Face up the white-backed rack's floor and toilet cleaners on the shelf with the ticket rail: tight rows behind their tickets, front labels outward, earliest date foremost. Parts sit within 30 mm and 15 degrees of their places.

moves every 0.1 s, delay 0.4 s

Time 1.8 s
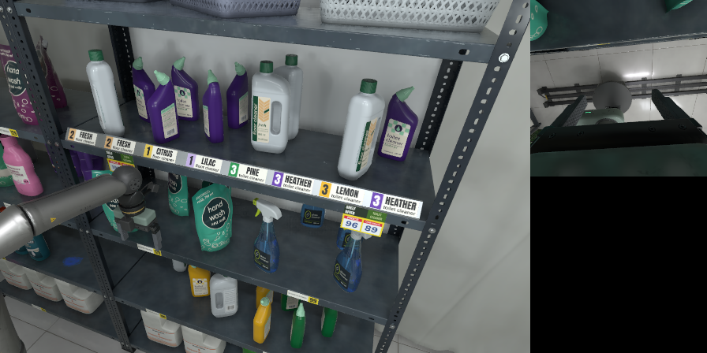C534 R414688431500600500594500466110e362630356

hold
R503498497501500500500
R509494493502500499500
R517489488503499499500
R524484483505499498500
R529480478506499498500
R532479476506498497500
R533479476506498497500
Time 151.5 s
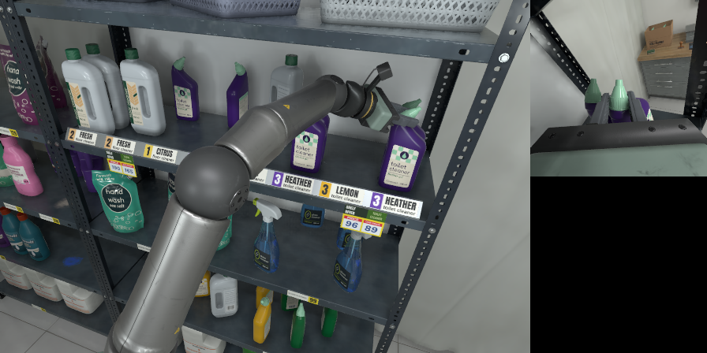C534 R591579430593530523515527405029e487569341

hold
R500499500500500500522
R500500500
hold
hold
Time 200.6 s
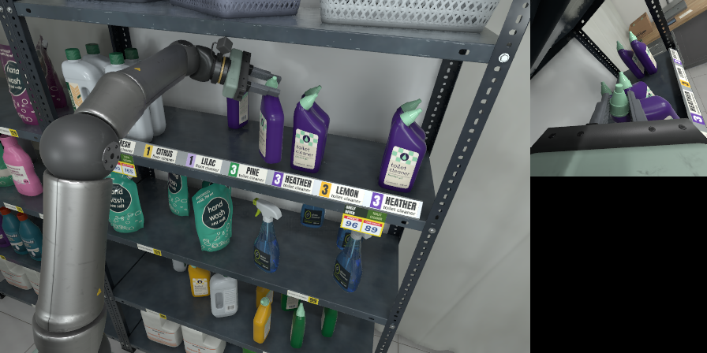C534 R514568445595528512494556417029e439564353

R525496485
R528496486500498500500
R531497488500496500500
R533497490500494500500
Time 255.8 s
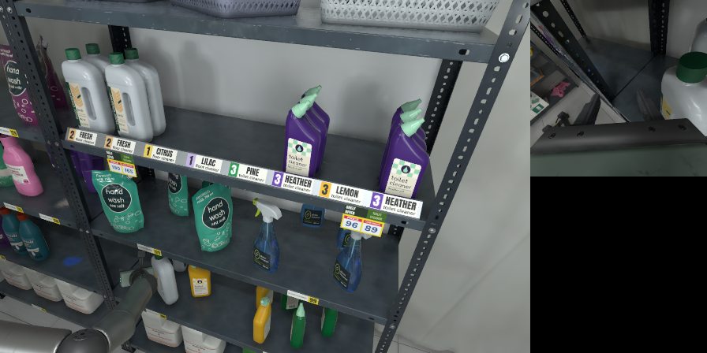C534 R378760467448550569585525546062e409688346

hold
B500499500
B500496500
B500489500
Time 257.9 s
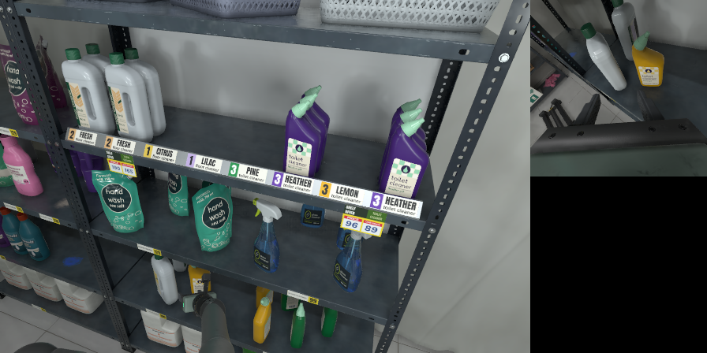C534 R444762441451555568587528541062e476681327

B500442501
B500447501
B500452500
B500458500
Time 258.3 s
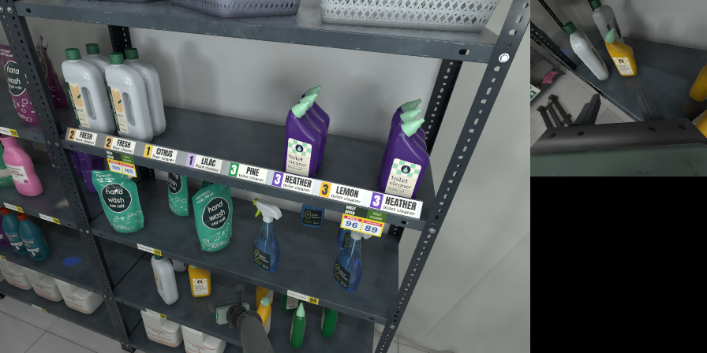C534 R473762432451555568587528541062e505681317

B500464500
B500471500
B500478500
B500485500
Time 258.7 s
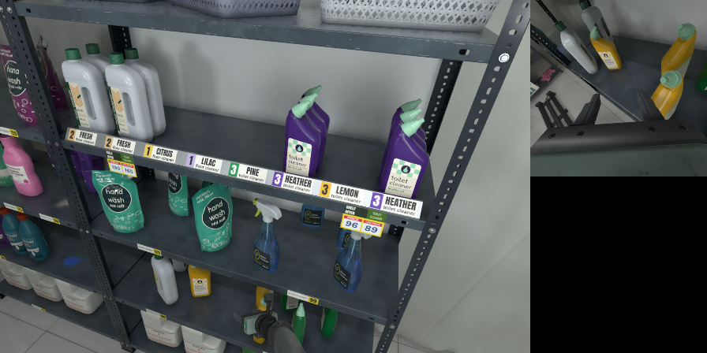C534 R495762424451555568587528541062e528681309

B500492500
hold
hold
hold
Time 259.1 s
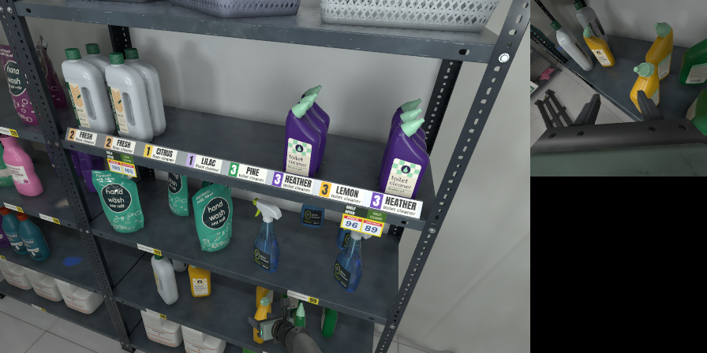C534 R506762420451555568587528541062e541682305

hold
hold
R500497500
R500491500e500491500
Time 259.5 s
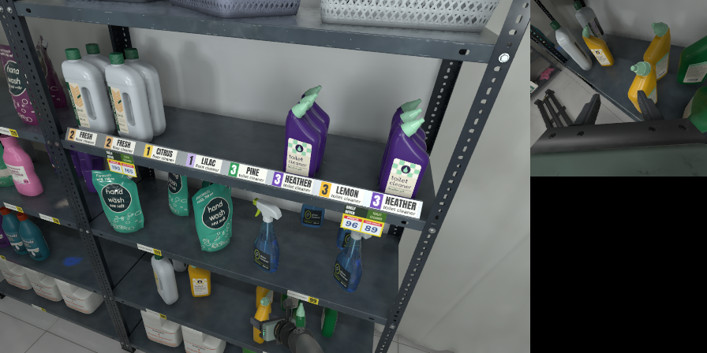C534 R507762420451555568587528541062e543682304

R500483500e500483500
R500478500e500478500
R500475500e500476499
R500476500e500477499
R500477500e500478500
R500479500e500479500
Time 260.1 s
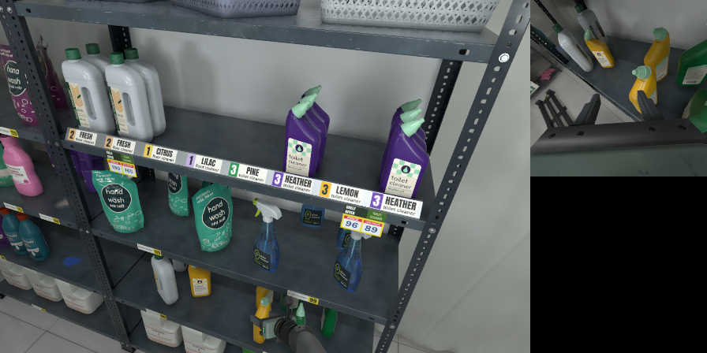C534 R507758420451555568587528541062e543677304

R500483500e500482501
R500490500e501489501
hold
hold
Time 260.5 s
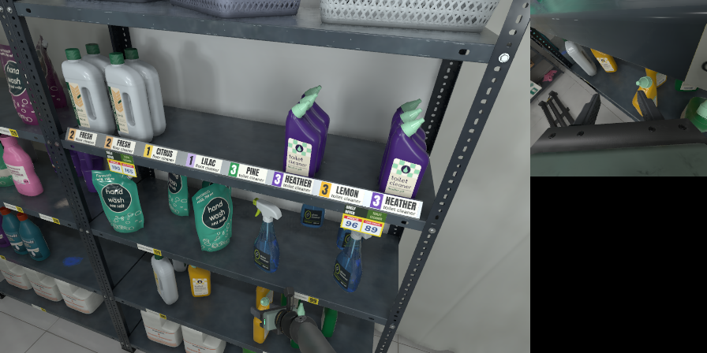C534 R507747420451555568587528541062e543667304

hold
hold
R500500500
R496502502499501500500
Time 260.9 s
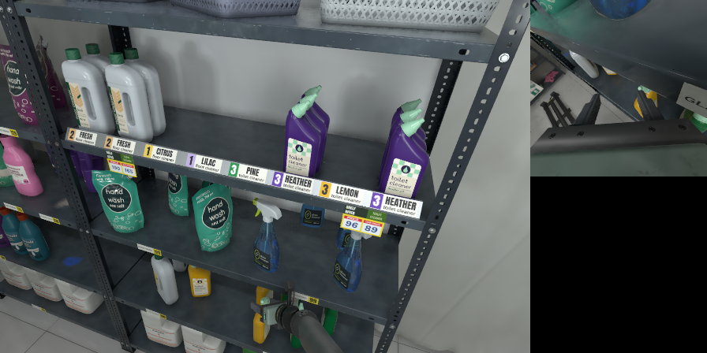C534 R507742420451555568587528541062e543661304

R489504505497503500500
R480507509493506500500
R471511513490510499500
R465513517490512499500
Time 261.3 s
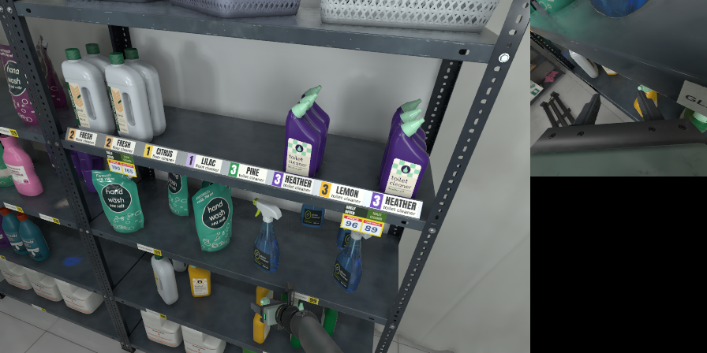C534 R507742420451555568587528540062e543661304

R463513519490514500500
R463513520491515501500
R464512521494515502500
R466511522496516502500e490508549
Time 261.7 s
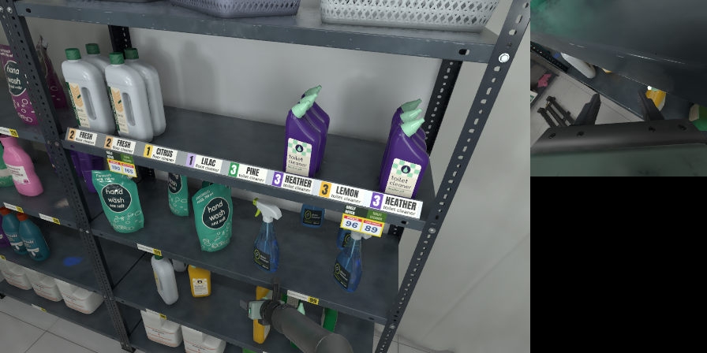C534 R496746425459563566591531527062e542654316

R466511524497516502500
R467510526500516503500
R467508528502515503500
R467507531505515503500
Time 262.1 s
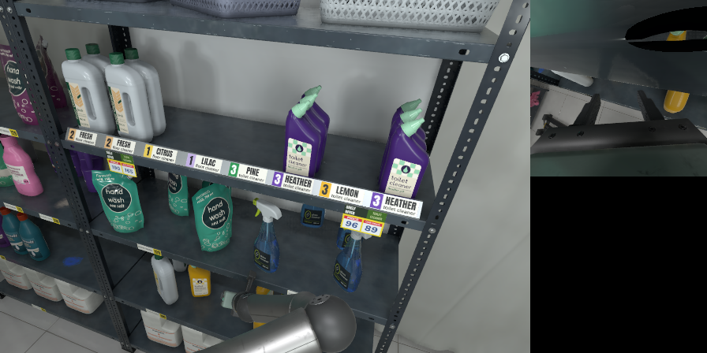C534 R480752433473570566594534501062e537647341

R467508534508514504500e488552534
R467509536512511504500
R468509538515508503500
R469509538517503503500e481558519
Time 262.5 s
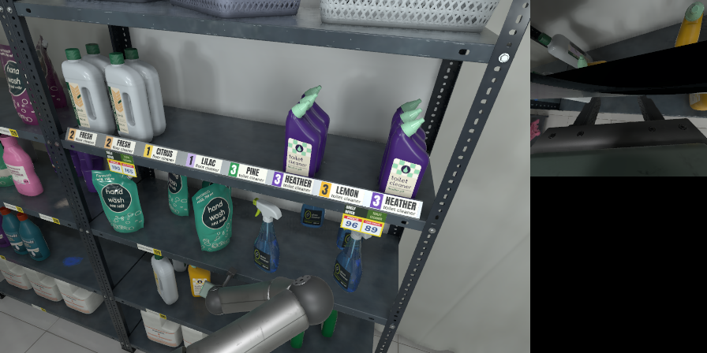C534 R464756445487569571590539479062e532657362

R472509536517498503500e483552511
R478507529514496502500e486539506
R485505520511495502500
R493502512507496501500
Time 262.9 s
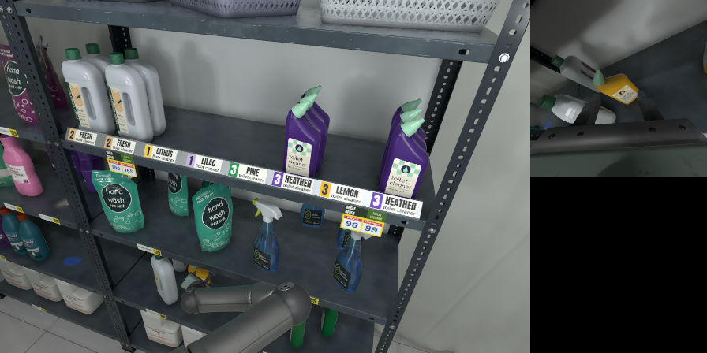C534 R449760461495554584583549474062e524681376

R498501505
hold
hold
hold
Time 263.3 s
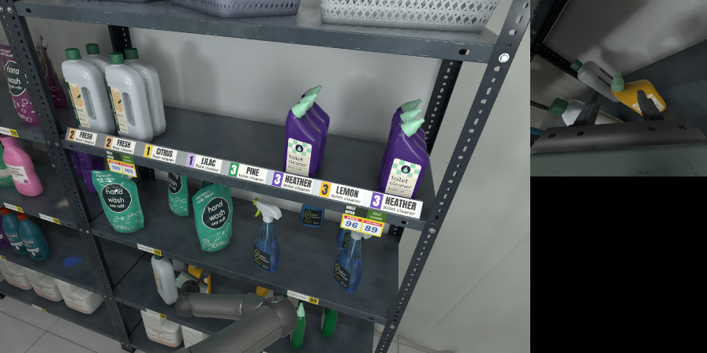C534 R440764472488537592582556488062e517699379

R500502509
R500504519
R500507526
R499509528500499500500
R497509525
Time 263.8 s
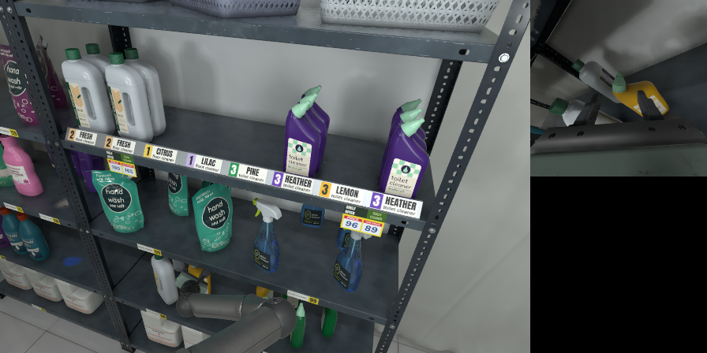C534 R439764473487536592582556490062e517700379

R497508518
R497507510
R497505504
Re498498503
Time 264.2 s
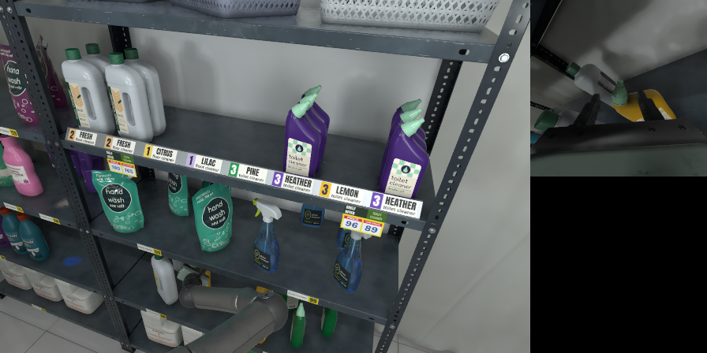C534 R439767484486536592582556490062e512701384

hold
R500500500
R500500500500500500460
R500500500500500500460
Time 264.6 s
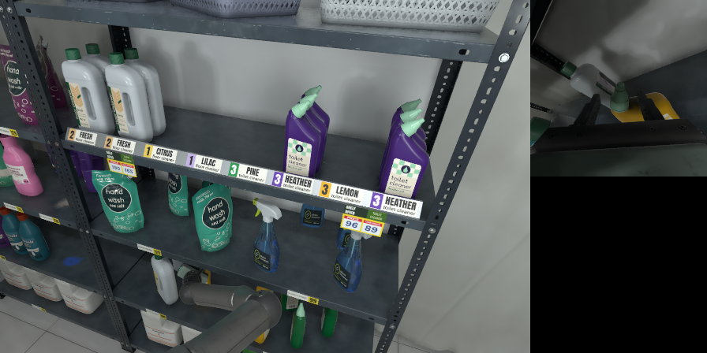C534 R437770488486536592582556490062e508703387

R500500500500500500460
R500500500500500500470
R499499500
R499494500
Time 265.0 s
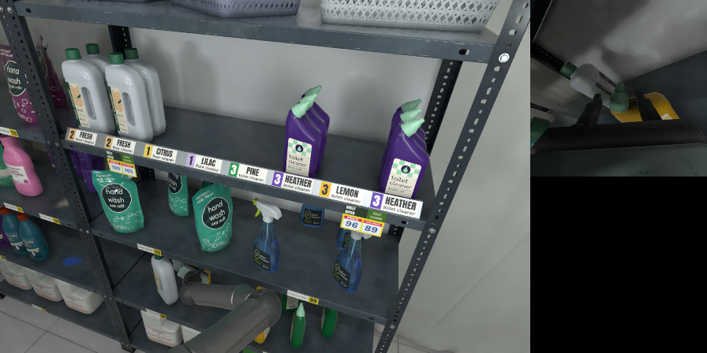C534 R437770488486536592582556490041e507702387

R500490500
R501490500
hold
R500497500
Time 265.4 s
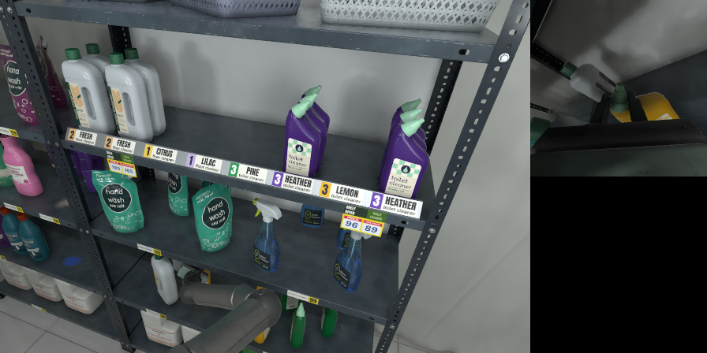C534 R437770488486536592582556490029e507702387

hold
hold
hold
hold
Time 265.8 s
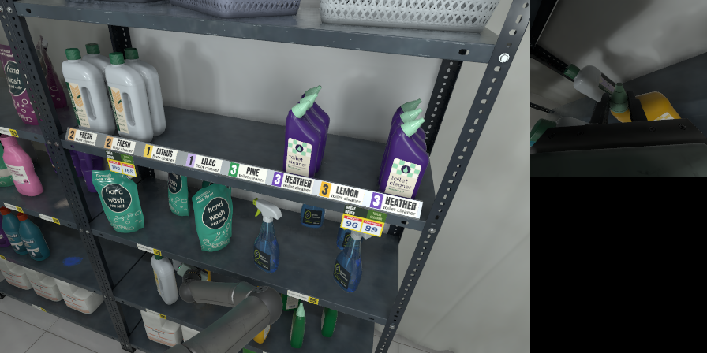C534 R437767488486536592582556490029e508700388

R499499500
hold
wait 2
R503495493501499500500
R506491484501497500500
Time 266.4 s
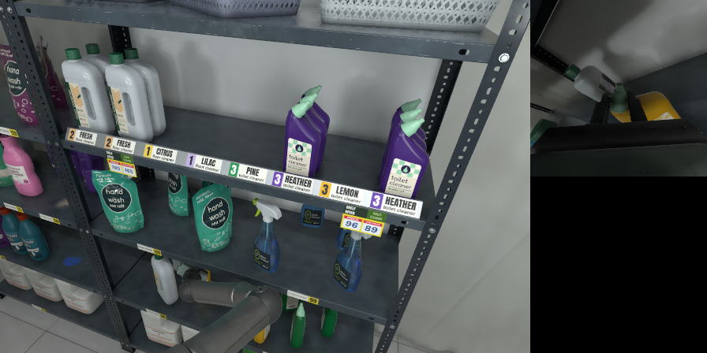C534 R437767488486536592582556490029e508700388

R510485474500495500500
R511481466500494500500
R514478459501493499500e532481468
R515476456501492499500e532480463
R516475455500492500500e531475460
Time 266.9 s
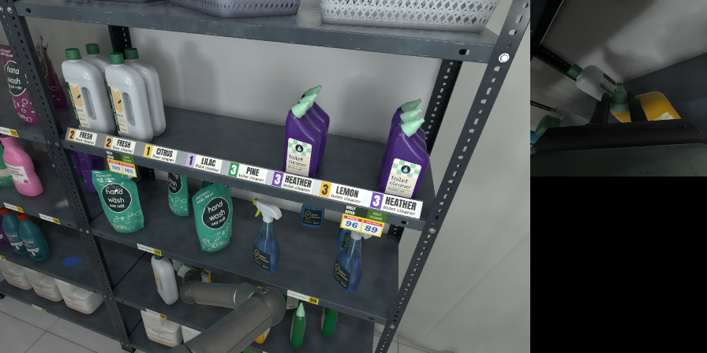C534 R438765485484536592582556492029e511698386

R515475456500493500500
R515475458501493500500
R515474460501493500500
R516471461501492500500
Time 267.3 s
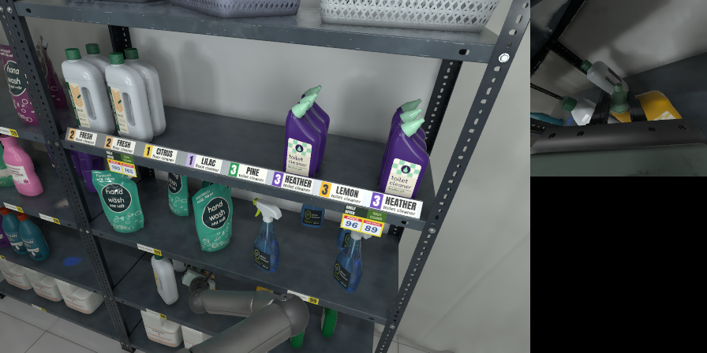C534 R445756468475536590583556501029e525689373

R516468462501492499500
R518465463501492499500
R518464464501492500500
R519463465501493500500
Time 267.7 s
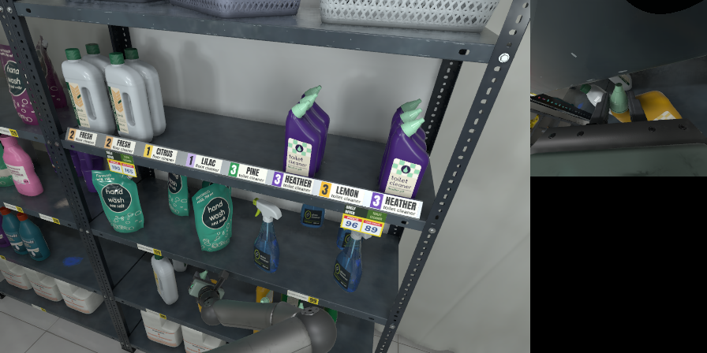C534 R452745449465536587582557509029e537677355

R519461468501493500500
R520459470501493500500
R521458472501494499500
R521456473501495499500
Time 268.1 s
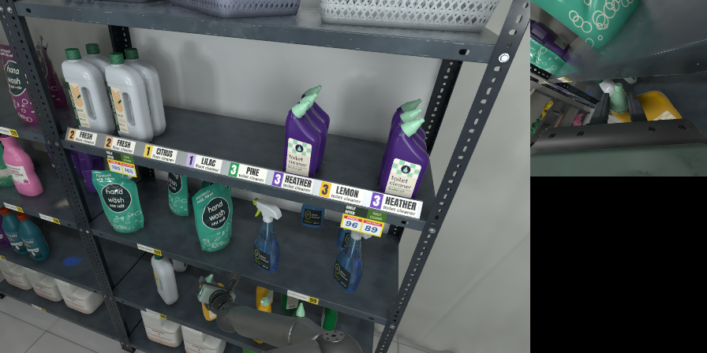C534 R461730433455536582580557519029e543663330

R521455475501497500500
R520453478
R519451482501501500500
R519450486502504500500
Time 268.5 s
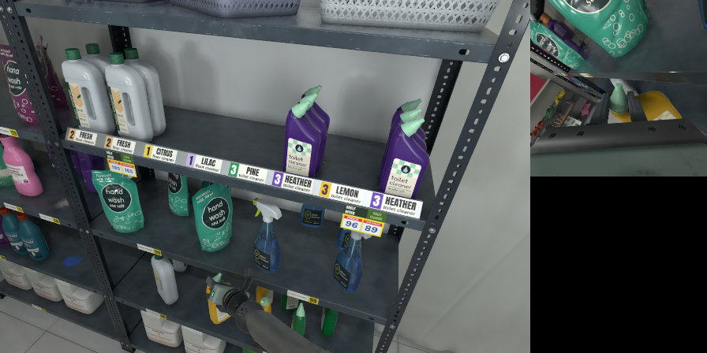C534 R470713419447537577578556527029e541657301

R519449489502505500500
R520449491502506500500
R520449493502507500500
R520448494501507500500
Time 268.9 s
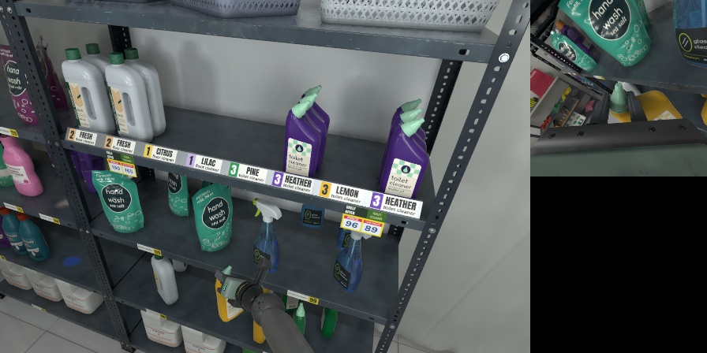C534 R479693409446537575578556528029e534653279

R520448495501507500500
R520449495501508500500
R520449495501508500500
R519449495502507500500
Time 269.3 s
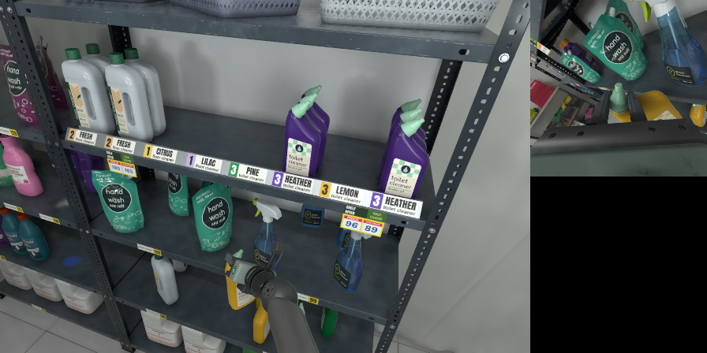C534 R487671405453537580580556521029e525644268

R520449495502507500500
R520449495501508500500
R520449496501508500500
R520449496501508500500
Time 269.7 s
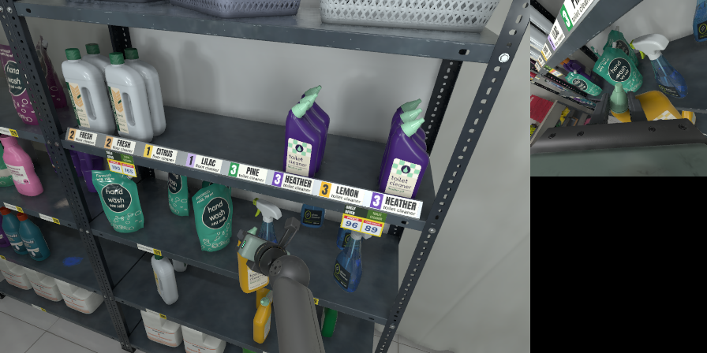C534 R496648403463537585582556511029e515633263

R520449495501509499500
R519449495501509499500
R519449495502508500500
R520449496502508500500
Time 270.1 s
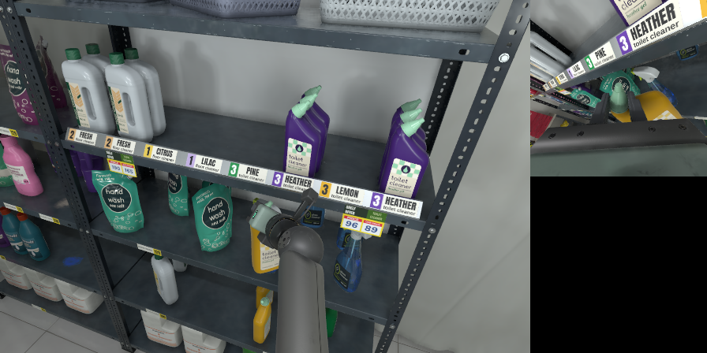C534 R505625401473537589582556502029e507623261

R520449496501509499500
R520449497501510499500
R520449497501510500500
R521452500500510500500
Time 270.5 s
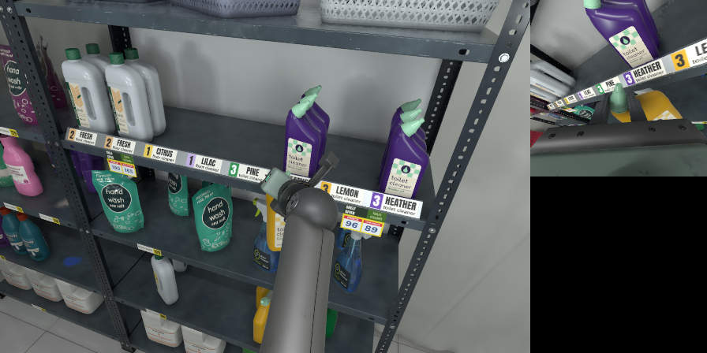C534 R514603399485536592582556491029e498613264

R523457505500510500500
R524466513501508499500
R526476520502507499500
R530485530502507499500
